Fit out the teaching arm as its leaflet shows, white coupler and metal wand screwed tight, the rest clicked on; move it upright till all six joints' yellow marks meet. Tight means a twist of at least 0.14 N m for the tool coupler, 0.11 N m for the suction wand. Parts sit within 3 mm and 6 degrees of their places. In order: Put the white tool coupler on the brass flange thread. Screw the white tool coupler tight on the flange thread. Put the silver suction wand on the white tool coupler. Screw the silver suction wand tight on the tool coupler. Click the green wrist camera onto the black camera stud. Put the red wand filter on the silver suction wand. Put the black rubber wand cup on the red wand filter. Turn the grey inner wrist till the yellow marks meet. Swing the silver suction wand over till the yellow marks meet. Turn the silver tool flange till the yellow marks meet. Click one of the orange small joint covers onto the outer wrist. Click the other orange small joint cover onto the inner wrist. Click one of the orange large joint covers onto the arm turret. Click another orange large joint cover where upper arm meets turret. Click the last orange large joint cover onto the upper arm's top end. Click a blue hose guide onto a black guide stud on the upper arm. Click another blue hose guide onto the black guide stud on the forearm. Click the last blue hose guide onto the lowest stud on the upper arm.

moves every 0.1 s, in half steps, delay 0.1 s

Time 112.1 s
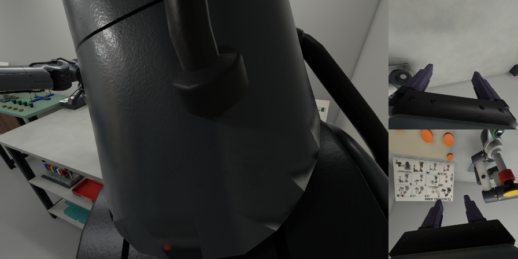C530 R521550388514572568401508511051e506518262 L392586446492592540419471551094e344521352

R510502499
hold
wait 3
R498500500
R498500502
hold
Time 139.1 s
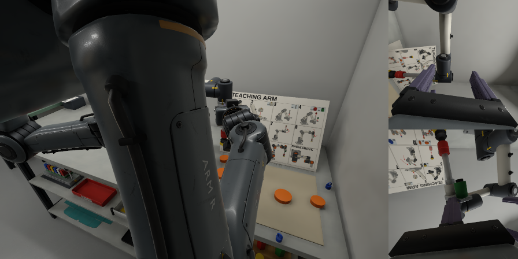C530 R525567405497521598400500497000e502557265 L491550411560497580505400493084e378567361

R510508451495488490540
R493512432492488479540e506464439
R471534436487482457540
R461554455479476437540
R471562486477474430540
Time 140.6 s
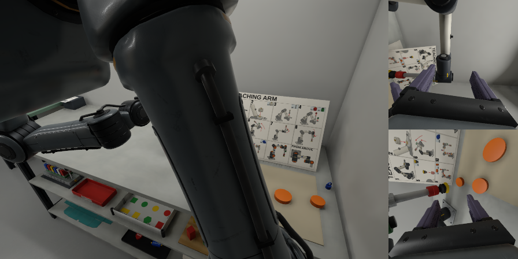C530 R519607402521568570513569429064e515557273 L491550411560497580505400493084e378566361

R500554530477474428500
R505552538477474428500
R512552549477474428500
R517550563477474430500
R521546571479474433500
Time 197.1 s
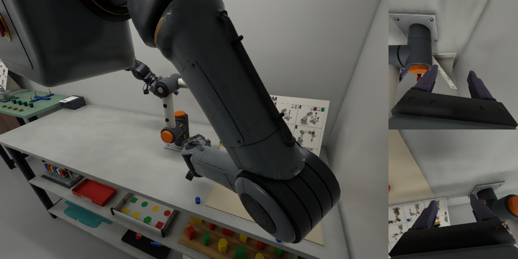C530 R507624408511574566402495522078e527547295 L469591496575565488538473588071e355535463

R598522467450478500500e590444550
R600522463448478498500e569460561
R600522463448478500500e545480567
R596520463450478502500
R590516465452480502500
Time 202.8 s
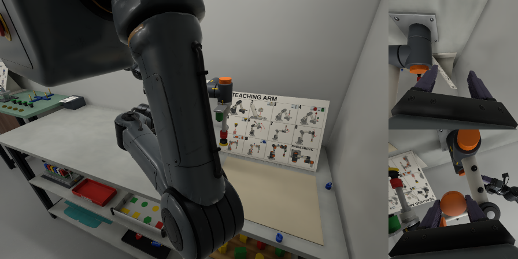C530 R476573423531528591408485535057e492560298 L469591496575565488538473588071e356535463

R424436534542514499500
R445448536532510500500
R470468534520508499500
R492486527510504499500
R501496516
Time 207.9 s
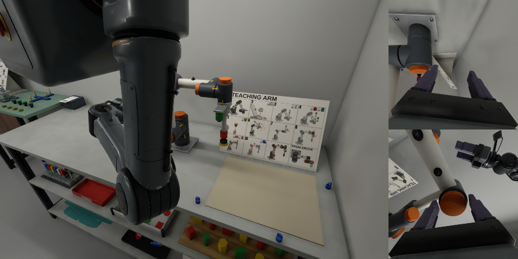C530 R464559437540501591411475539072e476564312 L469591496575565488538473588071e356535463

R492502479
R487508455496500500466
R502534440483500509500e508488451
R524560438469502518500e512486447
R538576439461504521500e510484447
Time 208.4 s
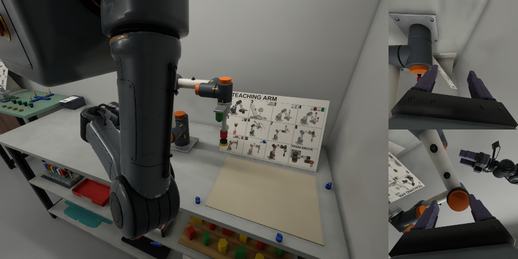C530 R465567426540515590413474543072e478562302 L469591496575565488538473588071e355535463

R541582437457506521500e509482453
R541584437456506523500
R541582437456506523500
R541582437458506523500
R539582435458506523500
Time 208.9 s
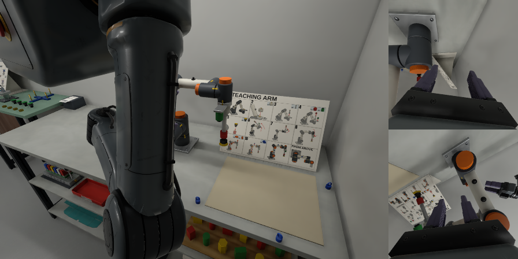C530 R475587410537554576421476556038e481558292 L469591496575565488538473588071e355535463

R539580435456506523500
R539578435456506523500e533494490
R539578433458504523500e541494491
R539578433458504523500e543492489
R535576433458506523500e537488485
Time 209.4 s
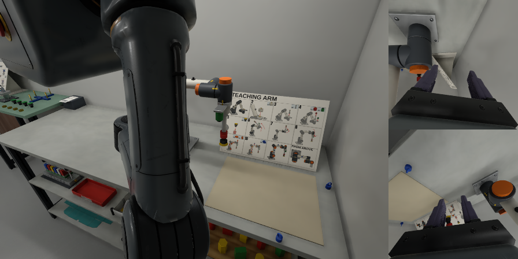C530 R485609392524585546428484568038e489555287 L469591496575565488538473588071e355535463

R535572435458506523500e508482475
R535570437458504523500e442486472
R533568435459504521500e387496492
R524554444467504518500e393504514
R517538461477502514500e430508523
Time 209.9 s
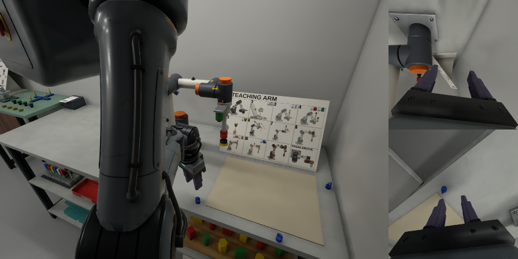C530 R495630373504600506434498575038e475553284 L468591496575565488538473588071e356535463

R514522477486502507500e467508518
R507512487494500502500e487504511
R504504496498500500500e498502504
R502502500498500500500e502500502
Re504500502
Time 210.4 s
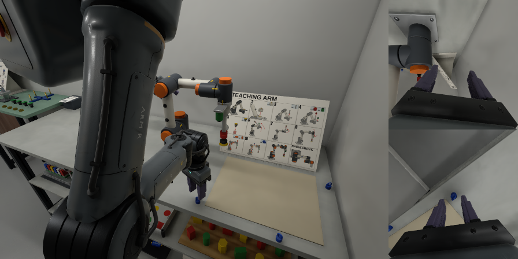C530 R497633369500600500435501576038e470554287 L468591496575565488538473588071e355535463

hold
hold
hold
hold
R498520500502516500500
R498540500502528500500
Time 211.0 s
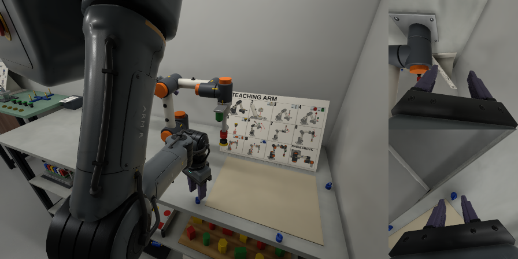C530 R497634369501600500436501577038e470554287 L469591496575565488538473588071e356535463

R496546502502520502500
R500542502
R500530500500502500500
R502516500
R502506500
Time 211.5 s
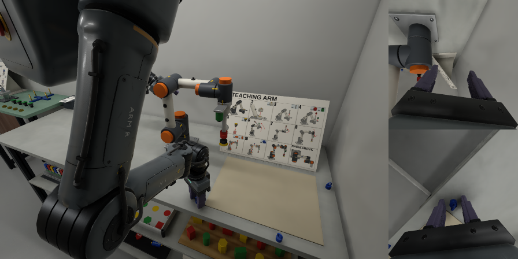C530 R497645369500600500446500584038e463555293 L469591496575565488538473588071e356535463

hold
R500502500500500498462
hold
hold
hold
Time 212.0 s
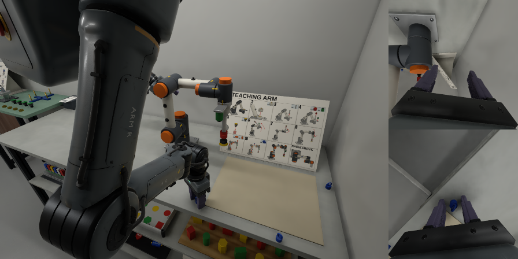C530 R497645369501600500446500584038e464555293 L469591496575565488538473588071e356535463

hold
hold
hold
hold
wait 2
R504474498
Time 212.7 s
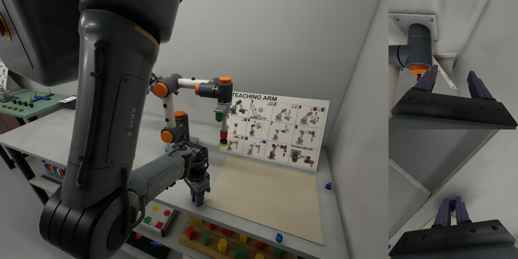C530 R497645369501600500446500584017e464555293 L469591496575565488538473588071e356535463

R504448498500498500500
R495430512510500497500
R482422533521502492500
R468428555535504487500
R461436571547504485500
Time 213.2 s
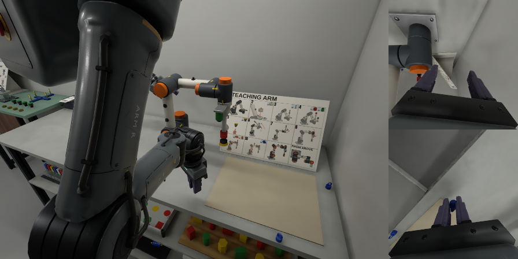C530 R494629374505599512446493584017e467552286 L468591496575565488538473588071e356535463

R458440577551504484500
R456440577553506484500
R458440577553506484500
R457438575551504484500
R457436575551504484500
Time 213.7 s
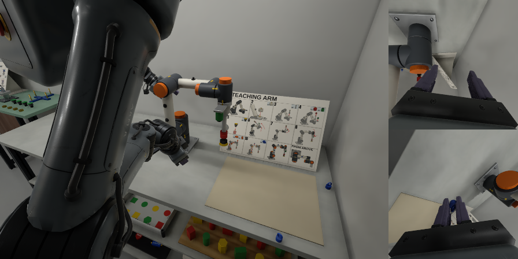C530 R482610397522578558446460574017e463547280 L469591496575565488538473588071e356535463

R457436575553506484500
R457436573553506484500
R455434571553504484500
R455432571551504482500
R457434569551504484500
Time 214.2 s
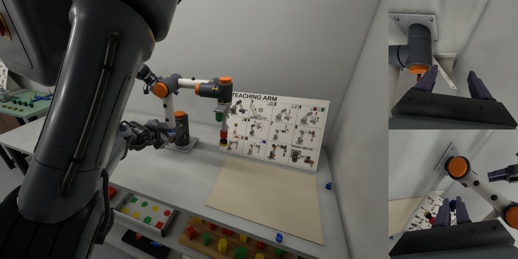C530 R471594415534542584442439554017e458547283 L469591496575565488538473588071e356535463

R457434567551504484500
R460438561547504485500
R476456552533504490500
R493476543520502495500
R502490530
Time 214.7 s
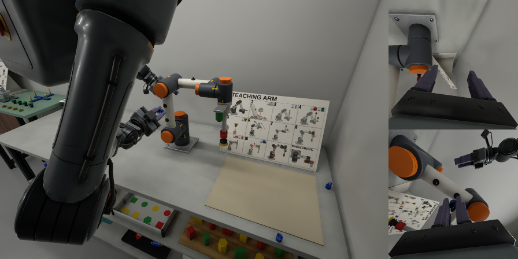C530 R462579433541501591435430530017e453554299 L468591496575565488538473588071e356535463

R505498516
R504500506
hold
hold
hold
hold
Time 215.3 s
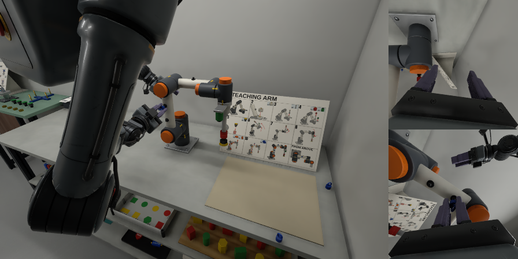C530 R463578435540501591435430529017e454555300 L469591496575565488538473588071e356535463

R500500504
R501500510
R501500512
R503500510
R503500508
R503500508
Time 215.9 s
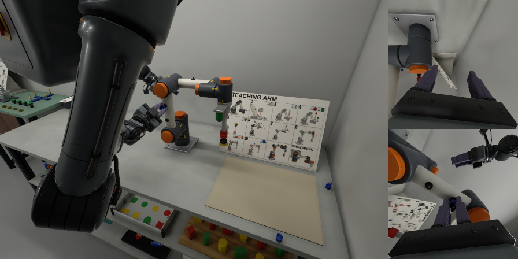C530 R464578437540501591435430529017e453555303 L469591496575565488538473588071e356535463

R503500508
R502500506
hold
hold
hold
R502500504
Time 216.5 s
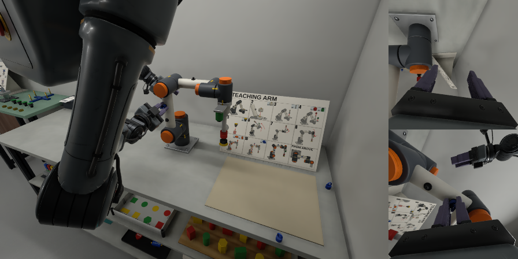C530 R464578439540501591435430529017e453556304 L469591496575565488538473588071e356535463

R503500508
R503500510
R505500512
R505500514
R507500516
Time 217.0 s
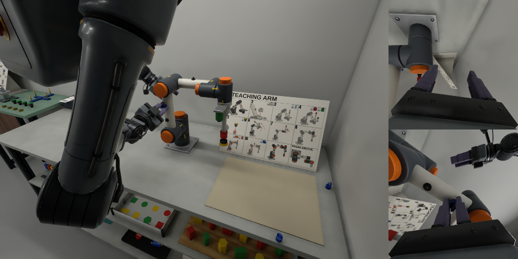C530 R465578439541500591435430529017e453556305 L468592495575565488538473588071e356535463

hold
hold
R505500510
R500500506
R500500502
R498500500
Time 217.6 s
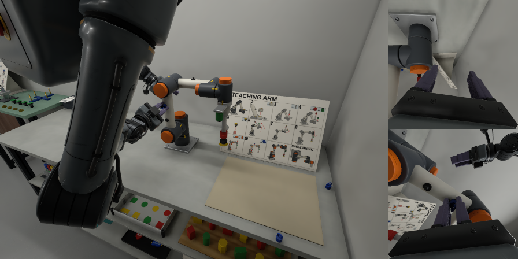C530 R465578439541501591435430529017e453556304 L469592496575565488538473588071e356535463

hold
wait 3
R498500500500500500515
hold
hold
R500502500
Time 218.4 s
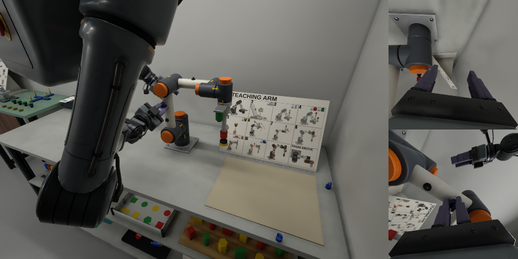C530 R464578439541500591435430529027e453556304 L469591496575565488538473588071e356535463

hold
R502500500
hold
hold
hold
R490500477500498500500
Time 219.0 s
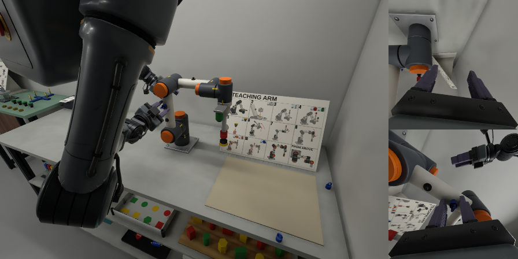C530 R464578439541501591435430529032e453556304 L469591496575565488538473588071e356535463

R484502449498498498506
R499512430492496497500
R523520426488494495500e543486433
R549528428485492493500
R565534431481490491500
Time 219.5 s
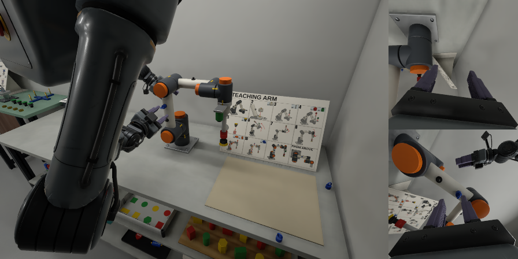C530 R466581424537506593432434531038e462552288 L469591496575565488538473588071e355535463

R571538433479490490500
R573540432479490490500
R573540432479488491500
R573538432479490491500
R575538432477490490500
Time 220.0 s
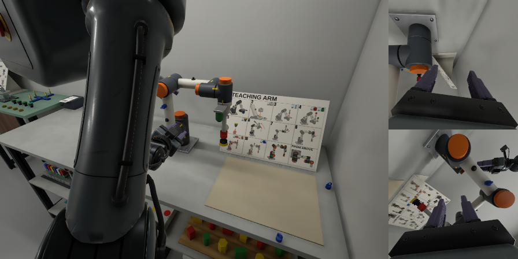C530 R486592405528522594423447535038e483543271 L469591496575565488538473588071e355535463

R571540431477490490500
R573538430479490490500
R573540430479490491500
R573540430477490492500e585446482
R575540430477488490500e583444486
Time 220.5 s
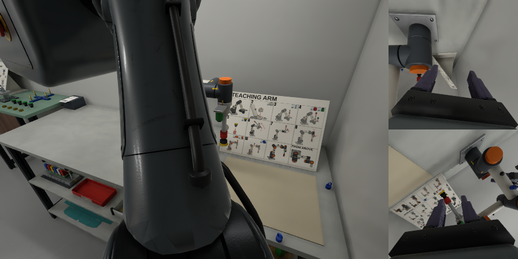C530 R505603385521539590415462537038e506530263 L469591496575565488538473588071e356535463

R575538430479488490500e574446493
R573538430479490491500
R573538430477490492500
R573540428477490490500
R575540428479490490500
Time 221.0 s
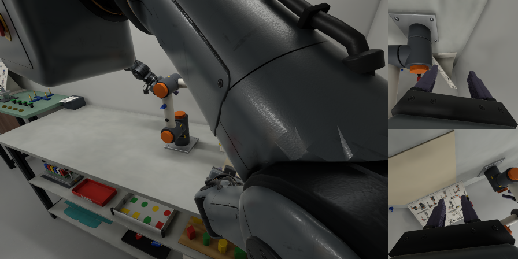C530 R526613365516555582408478533038e524515262 L469591496575565488538473588071e355535463

R573540428479490490500
R575538430477490490500
R575538428477490492500
R573538428479490491500
R569536433479490491500
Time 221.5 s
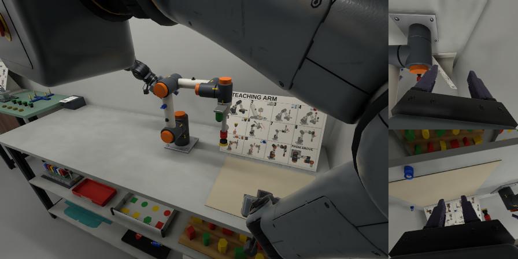C530 R546624345514569571404492527038e535506265 L469591496575565488538473588071e355535463

R556528448483492493500
R541520461488494495500
R522512476492496497500
R511506489
R506504496498500498500
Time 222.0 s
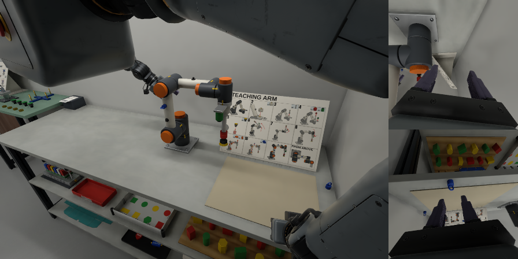C530 R558630334513576563402500521038e538505267 L469591496575565488538473588071e355535463

hold
hold
hold
hold
R496520502500514500500
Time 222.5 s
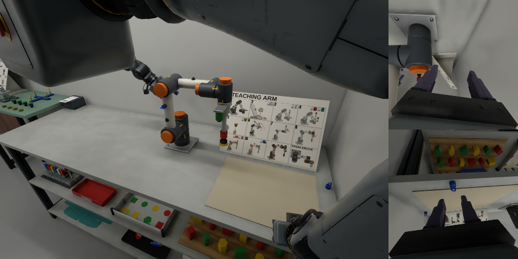C530 R558630334514577562402501521038e538505267 L469591496575565488538473588071e355535463

R494540504502524500500
R493550509502518502500
R501546512500508500500
R507532512
R502518506
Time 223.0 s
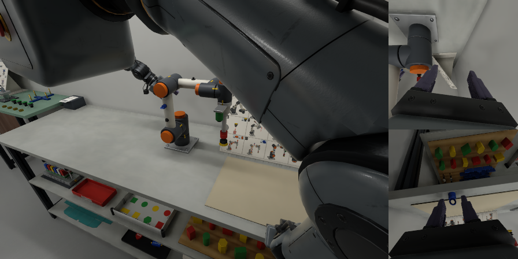C530 R558641336522576561406500534038e529517266 L469591496575565488538473588071e355535463

hold
R500502500
R500500500500500500462
hold
R500500500
hold
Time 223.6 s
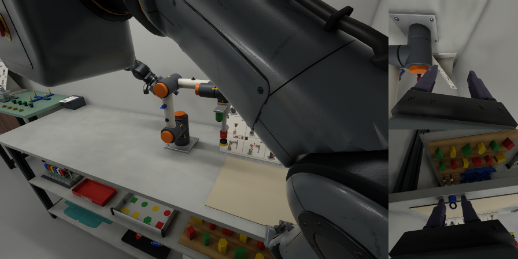C530 R558642336522576561406500534038e528520267 L469591496575565488538473588071e355535463

hold
hold
hold
hold
R501474492498500500500
R503446488498498500500
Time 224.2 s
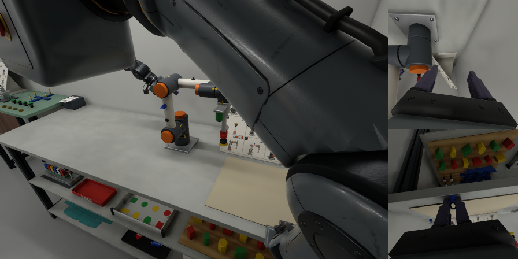C530 R558642336522576561406500534017e529517266 L469591496575565488538473588071e356535463

R510426497502496498500
R511418519506496498500e566420519
R518424551506496498500e571430535
R530432578508494497500
R533440588510492495500
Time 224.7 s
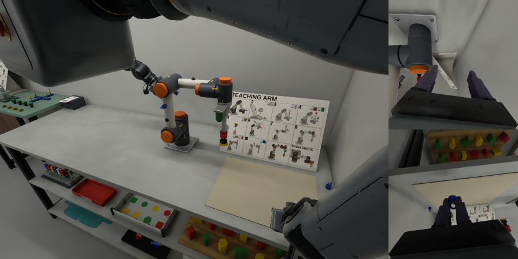C530 R561624340521575562405501531017e542501269 L469591496575565488538473588071e355535463

R532442586510492495500
R532440586510492497500
R532440586510492497500
R534440586510492495500
R532440584510492495500
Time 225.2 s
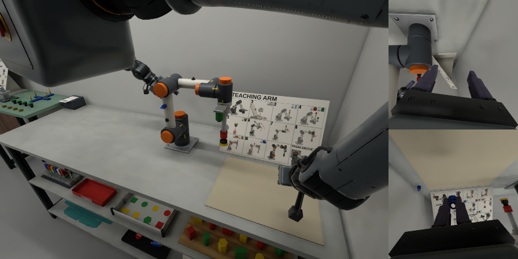C530 R571606366519568571403502523017e550495276 L469591496575565488538473588071e355535463

R532440584510492495500
R532442584508492495500
R528440586508492497500
R524438584508494497500
R508434582506494498500
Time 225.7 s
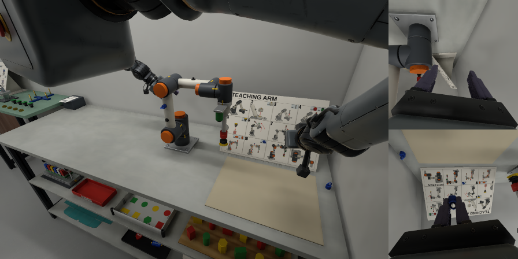C530 R580589390516561578401505516017e549502278 L469591496575565488538473588071e355535463

R490430577
R469430570498498500500
R454432562496498500500
R442434554494500500500
R435434549492500503500
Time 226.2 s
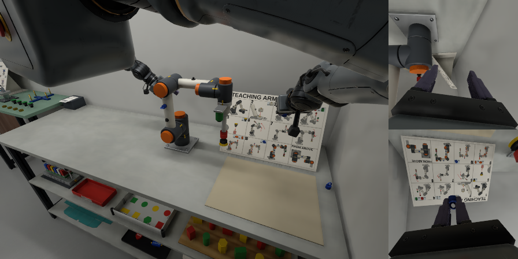C530 R573570409514561578401505514017e552508283 L469591496575565488538473588071e355535463

R431434547492500503500
R433434547492502503500
R433436547492502503500
R433436549490500503500
R431436549490500503500
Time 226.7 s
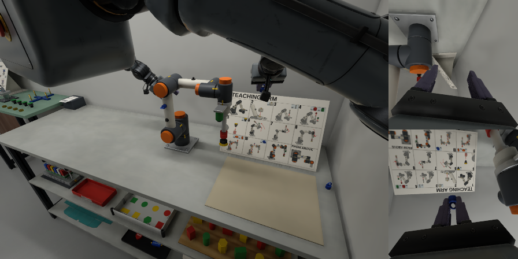C530 R554552422514567573401504515017e556519301 L469591496575565488538473588071e356535463

R433438549492502503500
R443446540492502503500
R452454534492500501500e526468608
R456458531492500501500e535426588
R456458531494500502500e536398574
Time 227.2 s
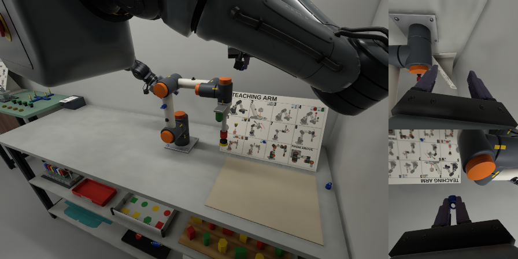C530 R540538433514571569401504515017e562518327 L468591496575565488538473588071e355535463

R456456531494500502500e529388568
R454456531494500502500e515390571
R447450538494500502500e502386580
R437448543492500503500e489380589 Le502502500
R423464544492494503500e474392586
